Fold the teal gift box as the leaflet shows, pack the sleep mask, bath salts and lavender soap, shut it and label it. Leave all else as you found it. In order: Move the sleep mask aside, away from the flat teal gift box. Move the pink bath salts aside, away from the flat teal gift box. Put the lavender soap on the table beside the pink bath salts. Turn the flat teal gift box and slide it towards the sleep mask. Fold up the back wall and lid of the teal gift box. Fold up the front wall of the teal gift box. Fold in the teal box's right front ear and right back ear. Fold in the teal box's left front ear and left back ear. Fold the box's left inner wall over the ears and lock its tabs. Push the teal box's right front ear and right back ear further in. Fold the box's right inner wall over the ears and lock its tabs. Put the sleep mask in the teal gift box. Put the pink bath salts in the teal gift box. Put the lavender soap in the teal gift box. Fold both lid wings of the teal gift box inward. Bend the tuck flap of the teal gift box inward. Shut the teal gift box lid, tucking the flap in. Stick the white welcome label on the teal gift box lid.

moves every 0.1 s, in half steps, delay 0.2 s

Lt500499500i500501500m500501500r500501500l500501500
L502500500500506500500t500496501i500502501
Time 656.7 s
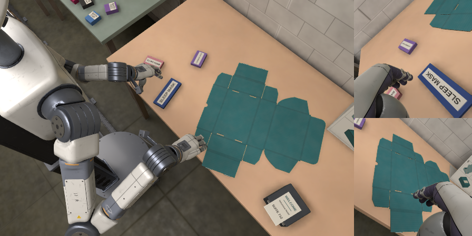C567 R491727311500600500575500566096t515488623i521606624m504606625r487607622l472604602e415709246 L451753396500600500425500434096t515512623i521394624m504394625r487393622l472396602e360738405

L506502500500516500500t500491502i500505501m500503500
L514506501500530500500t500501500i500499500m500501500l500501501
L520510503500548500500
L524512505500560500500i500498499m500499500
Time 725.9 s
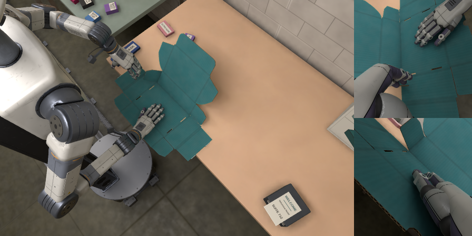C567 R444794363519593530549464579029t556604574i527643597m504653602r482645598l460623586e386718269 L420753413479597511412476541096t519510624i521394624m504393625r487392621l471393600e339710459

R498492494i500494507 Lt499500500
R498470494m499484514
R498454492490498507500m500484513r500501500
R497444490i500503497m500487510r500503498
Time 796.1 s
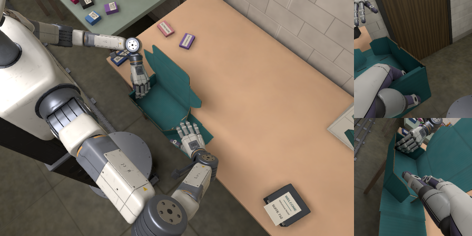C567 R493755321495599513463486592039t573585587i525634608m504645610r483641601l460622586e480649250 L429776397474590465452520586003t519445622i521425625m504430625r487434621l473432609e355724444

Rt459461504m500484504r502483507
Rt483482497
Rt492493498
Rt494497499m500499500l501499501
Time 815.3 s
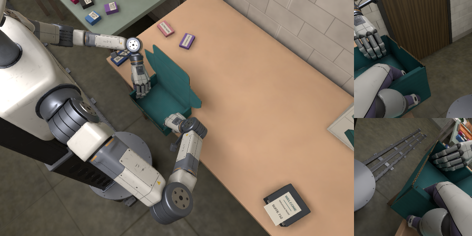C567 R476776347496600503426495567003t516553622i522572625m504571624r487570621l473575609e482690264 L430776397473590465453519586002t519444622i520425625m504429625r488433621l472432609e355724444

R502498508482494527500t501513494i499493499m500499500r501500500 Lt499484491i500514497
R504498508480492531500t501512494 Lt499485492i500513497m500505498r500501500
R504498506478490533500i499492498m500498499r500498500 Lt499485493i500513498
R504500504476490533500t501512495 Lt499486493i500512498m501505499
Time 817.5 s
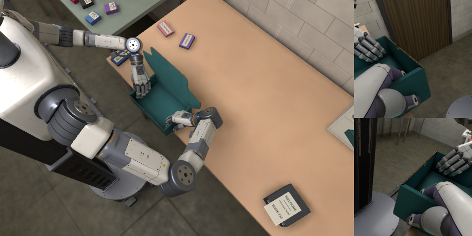C567 R476776348464591479421482558004t515552623i520573625m504570625r488567621l472574609e486702282 L430776397473590465452519586003t518445622i520425626m504429625r487433622l472432609e356724444

R519494511 L513502515
R535494522487504511500t502513494 L530502526t498490495r500501500
R550496533 L546506537
R560500541 L557508545498504508500
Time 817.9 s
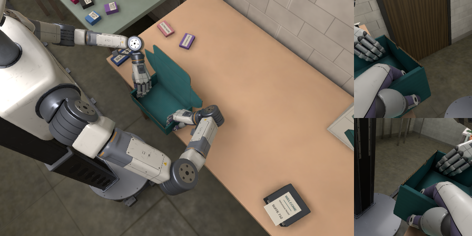C567 R478775349462589476421483559005t514553623i520574625m504571625r487568621l472573609e486702283 L431774399470589464452519586003t519445622i521424626m504428625r487433622l473432609e357723444

R567502544 L563510548
R567504544496504504500 L563510550
R567504544 L563512550
R567504544 L563512550502504504500
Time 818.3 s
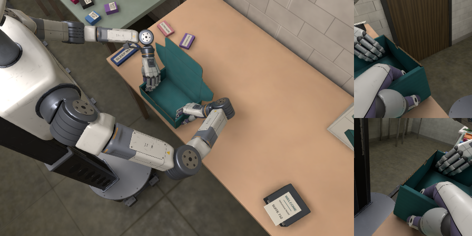C567 R489774356460588474422483560005t514552623i520574625m504571624r487568621l472573609e489703295 L443774407469587463452519586003t519445622i521424626m504428625r487433622l473432609e369720444

R565504542 L561512549
R560506541496504504500 L557512547
R546508529 L542514536t497491496m501505499
R531510518 L525516525
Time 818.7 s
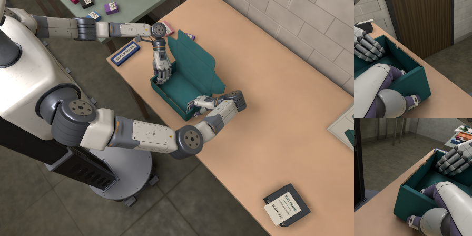C567 R501774365460588475423482561005t514552623i520574625m504571624r487568621l472573609e491703311 L455774416469588463453519586003t519445622i521424626m504428625r487433622l473432609e385714443

R516510507 L511518513
R506510502 L500518508
hold
hold
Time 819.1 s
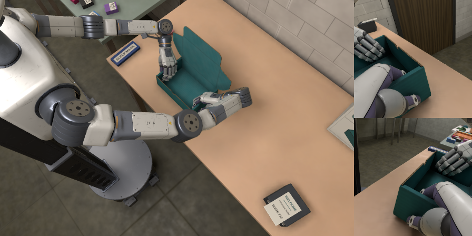C567 R506774369460589476423482561005t514552623i520573625m504571624r487568621l472573609e491701325 L461774419469588464454519586003t519445622i521424626m504429625r487433622l473432609e396708439

L496516504500502508500
hold
hold
hold
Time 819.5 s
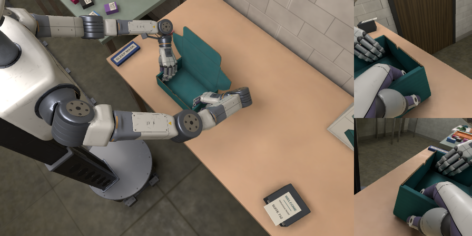C567 R506775369461589476423482561005t514552623i520573625m504571624r487568621l472573609e491701325 L461775419469588464454519587003t519445622i521424626m504429625r487433622l473432609e396708439

L504504502500500500500
hold
R500508498
R498508496492502506500
R498508496
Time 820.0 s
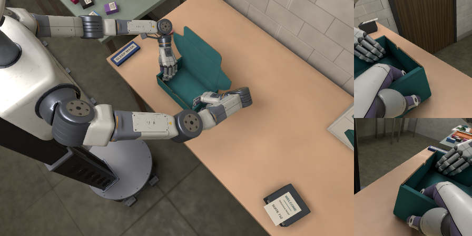C567 R506775369461589476423482561005t514552623i520573625m504571624r487568621l472573609e491701325 L461774420471589464454520586003t519445622i521425625m504429625r487433622l473432609e395709440

L502502500500500500500
hold
hold
hold
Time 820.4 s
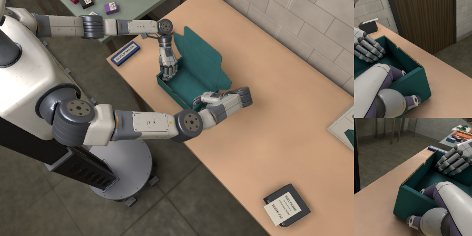C567 R507775369461589476423483561005t514552623i520573625m504571624r487568621l472573609e491701325 L461774419471589464453520586003t519446622i521425625m504429625r487433622l473432609e395709440

Rt502510496i501493499m500498500 Lt497492496i500508498m500502499
Rt501504499i500497500m500499500r500499500 Lt499497499i500503500m500501500
Rt500499500i500501500m500501500r500501500l500501500 Lt500501500i500499500m500499500r500499500l500499500
Rt500497500i500503500m500503500r500503500l500503500 Lt500503500i500497500m500497500r500497500l500497500
Rt500493500i500505500m500505500r500506500l500505500 Lt499505500i500495500m500495500r500495500l500494500
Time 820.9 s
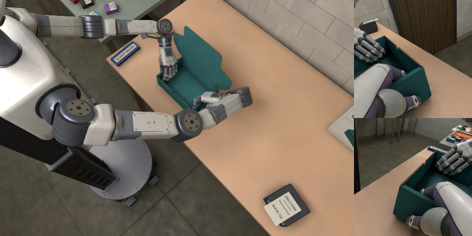C567 R507775369461589476423482561006t514551623i520574625m504571625r487568621l472573609e491701325 L461774419471589464454520586005t519446623i521424626m504429625r487433622l473432609e395709440

Rt501476499i500515500m500514500r500513500l498515500 Lt497532501i500485500m500485500r500486500l500485500
Rt500472500i500510500m500510500r500509500l499515499 Lt498528501m500488500r500491500l500490500
Rt500477500i501503499m500503500r500503500l501511498 L502500502t498525501i500495500m500495500r500498500l500498500
Rt500488501i501495500m500495501r500497500l502505498 Lt498511500i500505500m500504500l500504500
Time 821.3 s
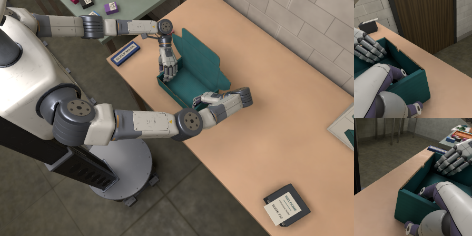C567 R507775369460588475423482562031t515536623i520585626m504581625r487577621l471586610e491701326 L461775419471589464454520586034t517464624i521413626m504418625r487423622l473420609e395709440

Rt500495501i501492500m500492500l501505498 Li500509500m500508500l500503500
Ri500491500m500494500 L502502500t499502500i500510500m500508500
Rl500501499 L498508502500502504500i500509500
Rl500499500 L494514502501502510500
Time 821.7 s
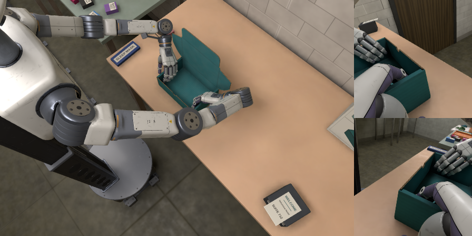C567 R507775369459588475424482562044t515519624i521580625m504577625r487576621l473594607e491701326 L461774420471589464454520586047t515481624i521417626m504421625r487424622l473422609e395709440

R498500498496502502500l501496501 L496506502501498510500t500501500i501505500
R498488498498502500500l501495502 L498496502502494506500i501505499
R496472498502504492500l501495502 L498480500506490500500
R494454498505506484500l500498501 L500462498512486495500i500505499
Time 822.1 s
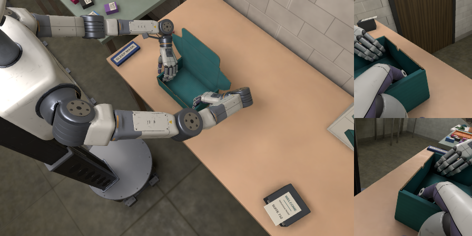C567 R506774369459588475424482562042t515518624i521575625m504575625r487576621l473592608e491701326 L461775419468588464453518586043t515481624i521422626m504425625r487424622l473422609e397708439

R490438497508510473500l499498501 L500444492519484489500
R488428497514512467500l499497500 L499432488529484482500
R490420495518516463500l499495500 L495424488535484478500i500501500
R499412488520522467500l500493500 L490412497533480476500i500498501
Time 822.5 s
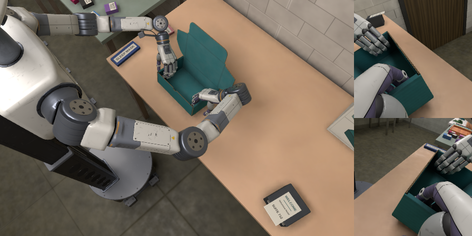C567 R506765369470593480425490565042t515519624i521576625m504575625r487576621l473589609e494699308 L462767419475592471446511583041t515482624i521427625m504425625r487424622l473422609e386711446

R511406477523528477500 L482406509525474475500
R526402466525532486500l500495500 L471402526512468473500i500498500
R536404458526534494500 L464404538502466474500
R539410456526534500500 L461406544496466474500
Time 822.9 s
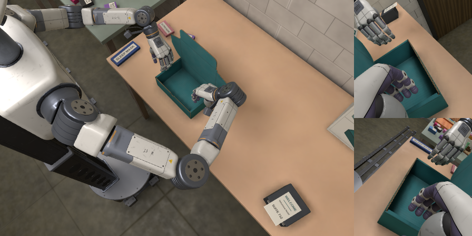C567 R507748366488599497435495576041t515519624i521575625m504575625r487576621l472581610e494690285 L460750420494599489434505575042t515482624i521425626m504425625r487424622l473422609e371709456

R536420460524532503500 L464414542495468476500
R526442470516522501500 L472436532497476482500
R517466481510514501500 L481458521497484490500
R508486494 L493480512498492496500
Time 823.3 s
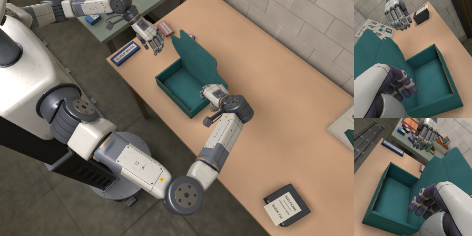C567 R515730358491598516454481587041t515519624i521575625m504575625r487576621l472578609e489676265 L453731429515598489420519557042t515482624i521425625m504425625r487424622l473422609e350706463

L498494506
R502500502500500500500 L502500500500500500500
hold
hold
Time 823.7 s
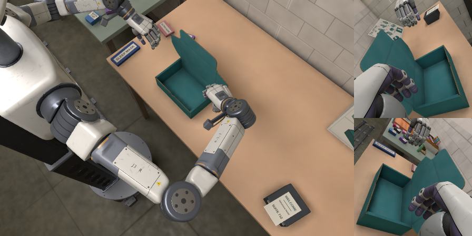C567 R516728358491598519456479587041t515519624i521575625m504575625r487576621l472578609e489674263 L452728430517598489419521554042t515482624i521425625m504425625r487424622l473422609e347705464

hold
hold
R496500498 L498500500
hold
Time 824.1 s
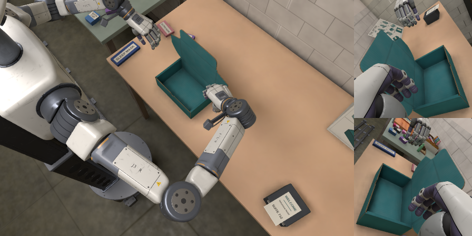C567 R516728358491598519456479587041t515519624i521575625m504575625r487576621l472578609e489674263 L452728430518598489419521554042t515482624i521425625m504425625r487424622l473422609e347705464

hold
hold
hold
hold
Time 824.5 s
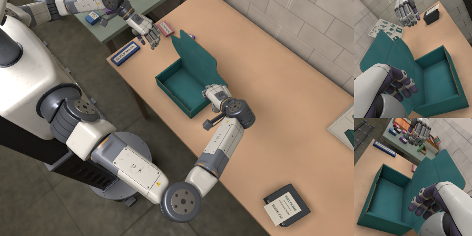C567 R515728357491598519456479588041t515519624i521575625m504575625r487576621l472578609e489674263 L452728430518598489419521554042t515482624i521425625m504425625r487424622l473422609e347705464

R500504500 L500506500e500510496
R500516500e500518500 L500516500e500522496
R500534500e500534500 L500534500e500538496
R500550500e500546500 L500548502e498546498
R500560500e500552502 L500560502e498552496
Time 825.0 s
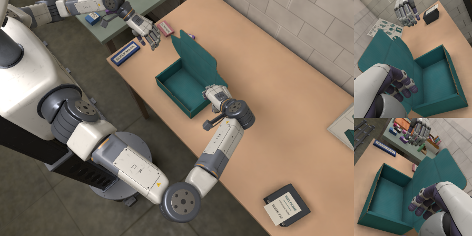C567 R515730357491598519456479587041t515519624i521575625m504575625r487576621l472578609e489675263 L451730430518598489419521555042t515482624i521425625m504425625r487424622l473422609e347707463

R500556500e500550502 L500556500e498550498
R500550500e500548500 L500550500e500548500
R500544500e500546500 L500544500e500546502
R500544500e500546500 L500544500e500546500
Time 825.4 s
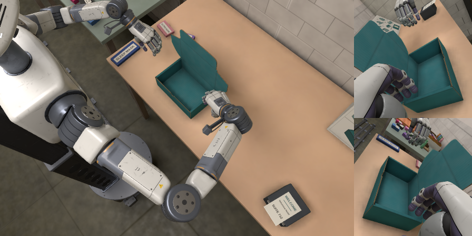C567 R515742357491598519456479587041t515519624i521575625m504575625r487576621l472578609e489687263 L452742430517598489419521555042t515482624i521425625m504425625r487424622l473422609e347718463

R500540500e500544500 L500540500e500544502
R500526500e500534498 L500524500e502534504
L500510500
hold
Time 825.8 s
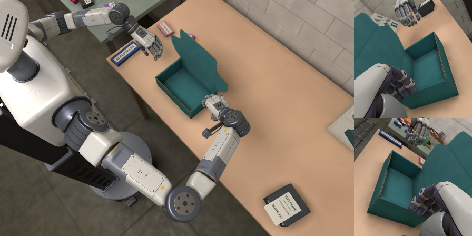C567 R515749357491598519456479587041t515519624i521575625m504575625r487576621l472578609e489693263 L452749430517598489419521554042t515482624i521425625m504425625r487424622l473422609e347725463

R500498500
hold
hold
R510496491 L500500502t500506500i500494500m500494500r500494500l500494500
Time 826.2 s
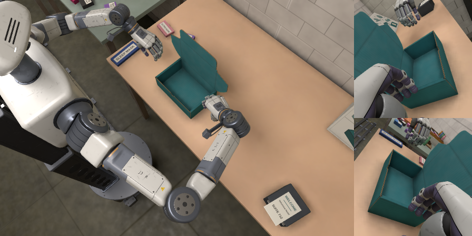C567 R515749357491598519456479587041t515519624i521575625m504575625r487576621l472578609e489696262 L451749430517598489419521555042t515482624i521425625m504425625r487424622l473422609e347727463

R519492483500504504500 L498498502t500518500i500482500m500482500r500482500l500486499
R535484476501514510500 L494496506t500528499i500475500m500476501r500477500l500478495
R545482479501524520500 L492496508t500521499m500478500r500481499
R550480491502536532500 L491496511t500512499r500489499l500491496
R549484507502546540500 L492496508i500496499m500495499r500493499l500496498
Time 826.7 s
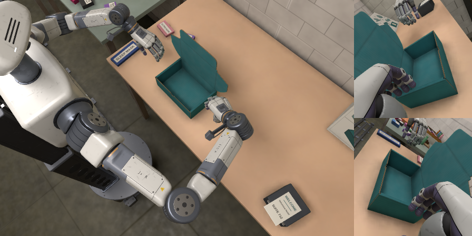C567 R519748355489597519460478589041t515519624i521575625m504575625r487576621l472578609e488695262 L451749431517598489419521554077t515499625i521407626m504408626r487407623l472407608e347727464

R547486513501552544500 L493496510
R545486515501552546500 L491496511
R545486515503554546500 L491496511
R545486517503554546500 L490496509
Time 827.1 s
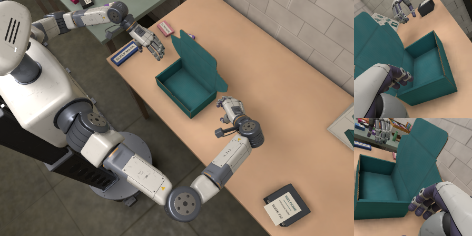C567 R528744355471592526493471595041t515519624i521575625m504575625r487576621l472578609e489696264 L450748433517598489419521555096t515511623i521397625m504395626r487395621l472397603e345726464

R545486515501554546500 L491496511
R545486515501554546500 L491494511
R543486516503554544500 L491494511
R541488514503554544500 L493496510
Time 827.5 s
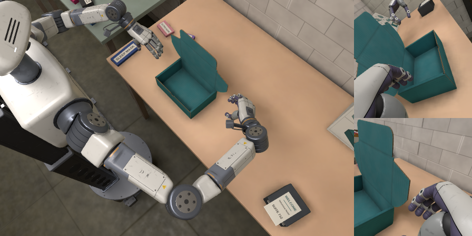C567 R536741359456580540537475590041t515519624i521575625m504575625r487576621l472578609e490697265 L448747435518598489419521555096t515511623i521396624m504395625r487395621l472397603e343725465

R537488514502550542500 L492496508
R531490512502542536500 L492496508
R523494509501528524500 L492496506
R512496505501516514500e504484500 L494498506
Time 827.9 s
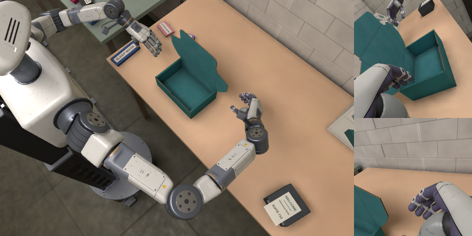C567 R544737362451565558571491570041t515519624i521575625m504575625r487576621l472578609e490696265 L446746437518598489419521555096t515511623i521396624m504395625r487395621l472397603e341724466

R504498502498508506500
R502498500
hold
hold
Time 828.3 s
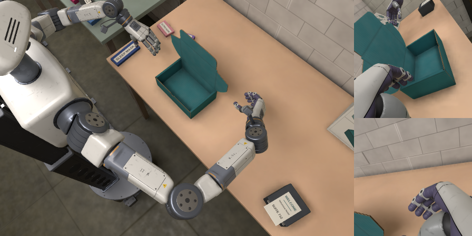C567 R547736364452559565581500559041t515519624i521575625m504575625r487576621l472578609e490693264 L445746438517598489419521555096t515511623i521396624m504395625r487395621l472397603e340723466

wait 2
L502498498500502498500
L502496494498504496500
L503492490496506492500e496496502
L503488486493510488500e494494504
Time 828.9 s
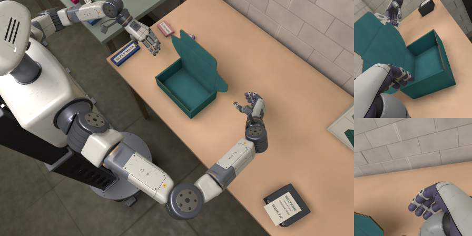C567 R547736364453559565581500559041t515519624i521575625m504575625r487576621l472578609e490693264 L445745438518598489419521555096t515511623i521396624m504395625r487395621l472397603e340723466

L503482484493512486500e494492504
L505478480491514482500e494494502
L507472478491514479500e494494502
L507468478488516475500e492494504
